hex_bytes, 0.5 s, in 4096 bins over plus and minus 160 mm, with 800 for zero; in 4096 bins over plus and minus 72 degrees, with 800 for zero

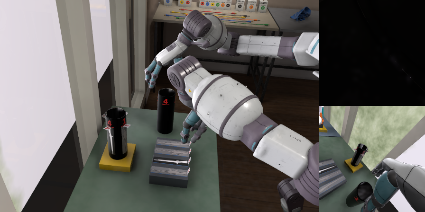R 52 593 1014, 0 100 1, -96 1 -27, 112, tips 22 -8 153, 30 124 155, 6 124 154. L 128 659 744, -28 93 -25, -74 -38 -55, 12, tips 22 -35 153, 23 -81 155, 8 -55 93. Camera 846, 2 58 82, 100 -4 0

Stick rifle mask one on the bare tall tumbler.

8008008008008008000EB8008008008008008008008008007005499498DA6FAA0AE54800800800800800800800800800
